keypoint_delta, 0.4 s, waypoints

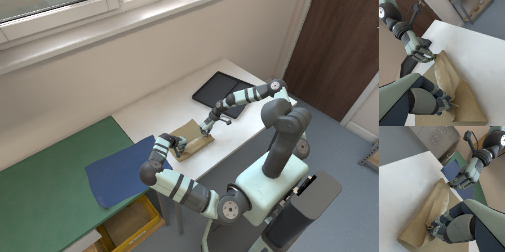R 90 1047 838, -1 100 1, -88 0 -48, 0, tips 13 33 105, 19 42 106, 3 39 106, -11 39 102. L -48 1046 728, 0 100 1, -65 0 -76, 0, tips 10 -36 105, 17 -44 106, 3 -45 106, -11 -38 102. Base. Camera 1875, -1 76 65, 100 1 0

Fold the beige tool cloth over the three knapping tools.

R505498503527501514473500484t500483499i499520500m500522500r500522500 L497498496479501476520501524t504520499i501482499m501483499r499479501 B500500500
